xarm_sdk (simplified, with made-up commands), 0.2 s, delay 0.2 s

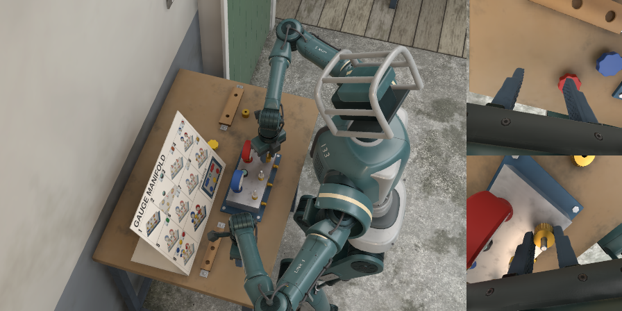R 312 -73 72, 0 1 -100, -60 -80 0, 27. L 295 285 62, 0 0 -100, 8 -100 0, 56. Base. Camera 80 984 1784, 17 -51 -85, -95 -30 -1
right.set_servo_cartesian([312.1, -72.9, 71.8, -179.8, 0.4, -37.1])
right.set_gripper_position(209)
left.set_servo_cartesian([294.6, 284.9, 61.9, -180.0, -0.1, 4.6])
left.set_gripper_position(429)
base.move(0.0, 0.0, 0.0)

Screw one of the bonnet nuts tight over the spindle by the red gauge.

right.set_servo_cartesian([312.2, -73.6, 71.7, -180.0, 0.0, -88.8])
right.set_gripper_position(0)
left.set_servo_cartesian([295.0, 284.8, 61.8, -180.0, -0.1, 4.6])
base.move(-0.1, 0.1, 0.0)
